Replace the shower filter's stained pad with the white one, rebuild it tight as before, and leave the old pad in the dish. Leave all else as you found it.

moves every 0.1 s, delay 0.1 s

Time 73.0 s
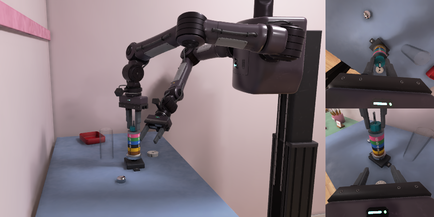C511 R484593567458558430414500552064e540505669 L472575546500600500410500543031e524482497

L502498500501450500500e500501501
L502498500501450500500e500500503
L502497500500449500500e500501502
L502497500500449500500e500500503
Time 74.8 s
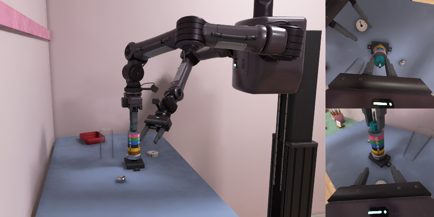C511 R484593567458558430414500552064e540505669 L472574546500600500528500404031e523486496

hold
hold
L501501499500504500500
L501501499500522500500
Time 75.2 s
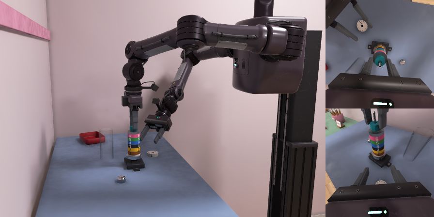C511 R484593567458557430414500552064e540505669 L472573547500600500527500404040e523485496

L501500499500542500500
L502499499500550501500e502487504
L503499499500552501500
L502499498500552500500
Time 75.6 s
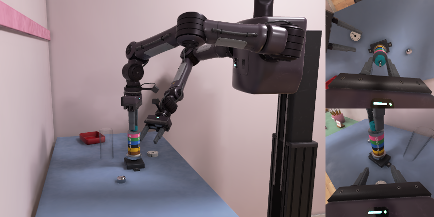C511 R484593567458558430414500552064e540505669 L472574547500600500475500403040e524482497

L501500499500552500500
L501500499500552500500e502489510
L502499499500551500500
L501499499500551501500
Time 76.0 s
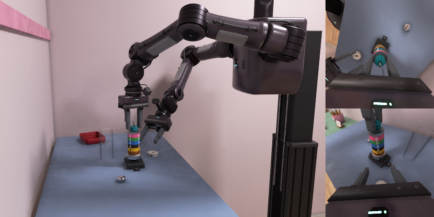C511 R484593567458558430414500552064e540505669 L472574546500600500413500451040e525476499

L502500499500552501500
L502499499500552500500e500500505
L501499499500551500500e499504503
L501500499500551500500e499504502
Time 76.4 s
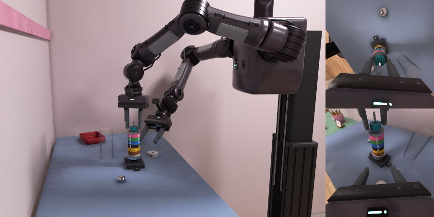C511 R484593567458557430414500552064e540505669 L472574547500600500404500529040e526472501

L501499498500552501500e499502503
L502500499500552501500e500501503
L502500499500551500500e500502504
L502499499500552500500e499504503
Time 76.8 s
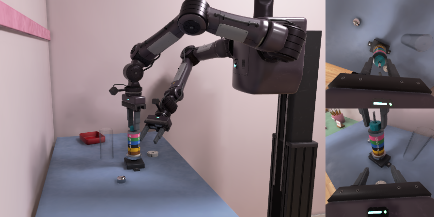C511 R484593567458558430414500552064e540505669 L472574546499600501453499589040e526472501

L501499499500552500500e499503502
L501500499500551500500e499503504
L501500499500552501500e500501502
L502499499500552501500e500501502
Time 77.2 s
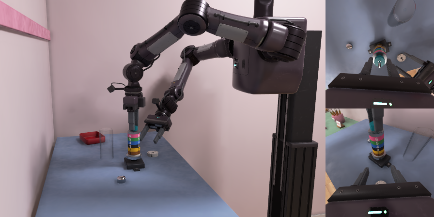C511 R484593567458557430414500552064e540505669 L472574546500600500531500595040e526473501

L502499499500548500500e499504502
L502500499500529500500
L501499499500510500500
hold
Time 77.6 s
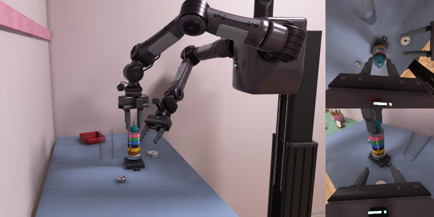C511 R484593567458558430414500552064e540505669 L472575546500600500583500556040e526473501

L502499499500500500460
hold
hold
hold
hold
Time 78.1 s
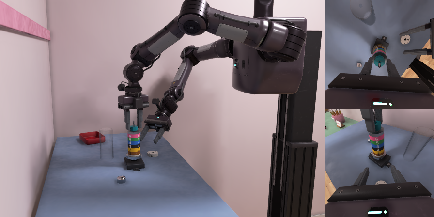C511 R484593567458558430414500552064e540505669 L472574546500600500583500555039e526472501

hold
L502499500500496500500
L502499500500477500500
L502499500501456500500
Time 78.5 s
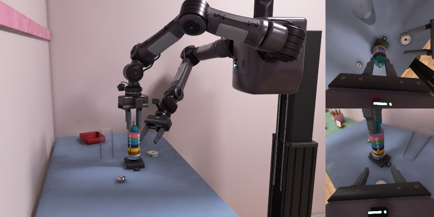C511 R484593567458558430414500552064e540505669 L472574546500600500582500557031e526473501

L502499500501447500500
L502499500500446500500
L502499500501446500500
L502499500501446500500
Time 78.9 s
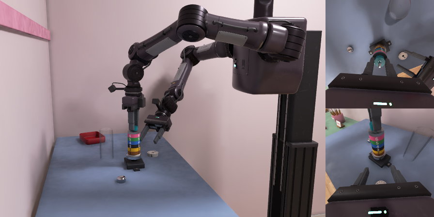C511 R484593567458558430414500552064e540505669 L472574546500600500522500598031e524479498

L502499499500446500500e499508500
L502499499501446500500e499505503
L502499499501446500500e499505503
L502499499500446500500e500501503
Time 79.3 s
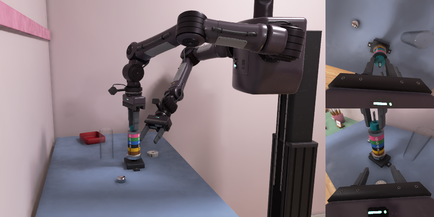C511 R484593567458557430414500552064e540505669 L472574546500600500442500582031e524482497

L502498499501446500500e500498504
L502498499501446500500e500499502
L502498499500446500500e500501502
L502498499500446500500e500501503
